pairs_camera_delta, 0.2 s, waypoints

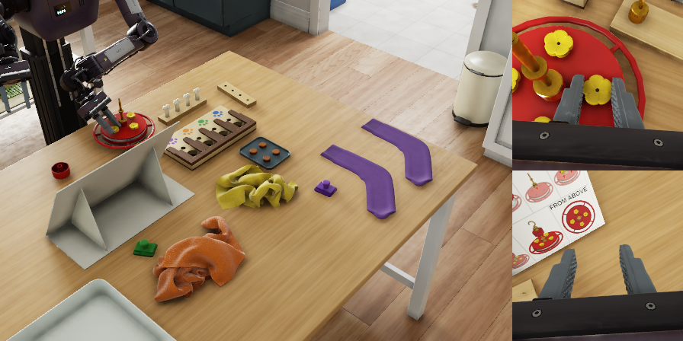R -677 -183 1759, 26 97 -5, -93 24 -27, 44. L -487 -147 2119, 63 74 23, -43 58 -69, 27. Base. Camera 2112, 0 -77 -64

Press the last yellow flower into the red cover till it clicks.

R: position x=+0 y=+0 z=+0 | L: position x=+0 y=-1 z=-1 rotation rx=+0.2 ry=+0.2 rz=-0.2 grip=-27 | base forward=+0 left=+0 turn_left=+0.0
